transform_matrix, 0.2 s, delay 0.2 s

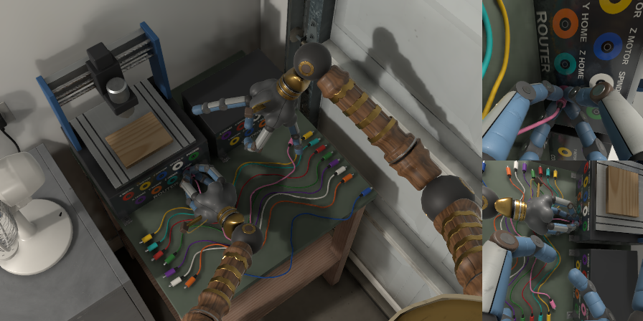R 805 -263 1080, 21 49 -84, 80 -59 -15, 32, tips 0 -26 163, 146 0 158, 0 26 163, -146 0 158. L 902 -137 863, 97 -1 -25, 18 70 69, 8, tips 0 14 177, 14 2 176, -1 -14 176, -13 0 176. Base. Camera 156 168 2301, 42 -27 -87, -58 -82 -3
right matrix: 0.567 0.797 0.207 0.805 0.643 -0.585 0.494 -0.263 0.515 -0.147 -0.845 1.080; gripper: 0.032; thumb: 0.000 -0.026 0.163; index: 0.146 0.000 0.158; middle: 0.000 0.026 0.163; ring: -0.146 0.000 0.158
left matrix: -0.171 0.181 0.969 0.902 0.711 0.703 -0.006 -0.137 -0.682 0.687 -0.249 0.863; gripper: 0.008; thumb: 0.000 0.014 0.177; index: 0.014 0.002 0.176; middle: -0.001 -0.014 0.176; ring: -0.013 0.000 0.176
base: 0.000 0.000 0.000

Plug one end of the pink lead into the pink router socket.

right matrix: 0.567 0.797 0.206 0.807 0.643 -0.585 0.494 -0.263 0.515 -0.148 -0.844 1.079; gripper: 0.033; ring: -0.145 0.000 0.158
left matrix: -0.169 0.184 0.968 0.905 0.711 0.703 -0.009 -0.137 -0.683 0.687 -0.250 0.862; gripper: 0.011; thumb: 0.000 0.015 0.177; index: 0.016 0.002 0.176; middle: -0.001 -0.015 0.176; ring: -0.014 0.000 0.176
